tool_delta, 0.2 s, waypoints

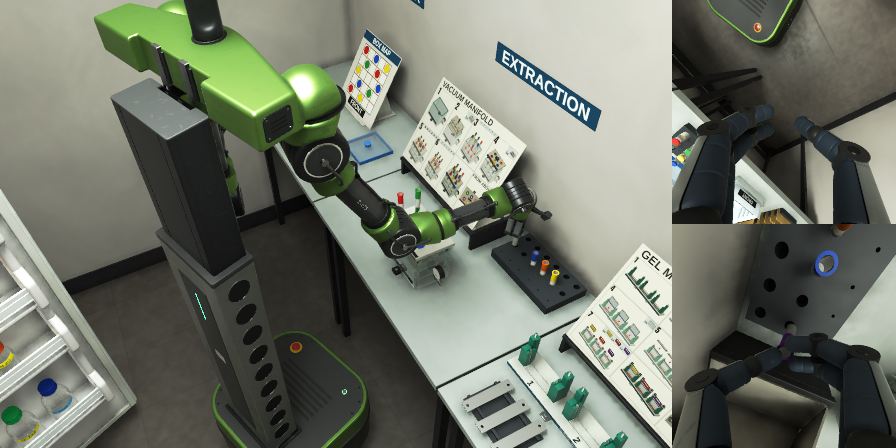R 449 1252 1183, 7 99 10, -58 12 -81, 4, tips 0 -11 128, 12 10 130, -12 11 130. L -495 1202 1508, 13 99 -4, -95 14 27, 22, tips 0 20 146, 12 -19 146, -12 -18 146. Base. Camera 2148, -5 71 70, 100 7 0

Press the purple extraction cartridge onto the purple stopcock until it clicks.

R479522453500499491496t500504498i500497499m500498499 L500500500500500500501t500500500i500500500m500500500
